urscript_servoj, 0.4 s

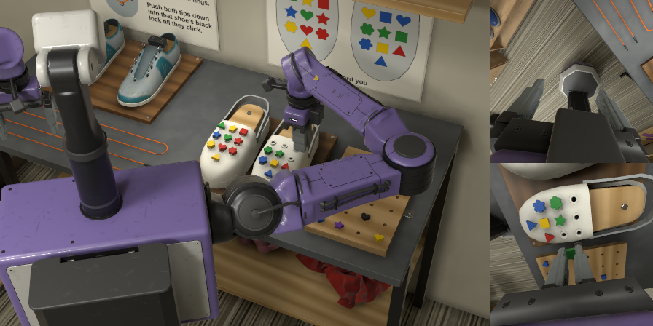R joints 144 87 37 116 57 110 -64, 417 -409 123, -1 -1 -100, 83 -56 0, 16. L joints 151 38 44 112 -22 -91 76, 439 176 246, 0 0 -100, 0 -100 0, 94. Torso joints 700. Base. Camera -782 -146 1263, 71 -8 -70, -15 -99 -4
servoj([2.5213, 1.5202, 0.6391, 2.0203, 0.9868, 1.9243, -1.1177]) # right
rq_move(213) # right
servoj([2.6303, 0.6691, 0.7600, 1.9563, -0.3819, -1.5840, 1.3282]) # left
rq_move(0) # left
set_torso([0.700])
set_base([0.000, 0.000, 0.0000])

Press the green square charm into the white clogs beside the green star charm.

servoj([2.4627, 1.4433, 0.6243, 2.0447, 1.0809, 1.7797, -0.9791]) # right
rq_move(254) # right
servoj([2.6305, 0.6709, 0.7596, 1.9568, -0.3821, -1.5839, 1.3273]) # left
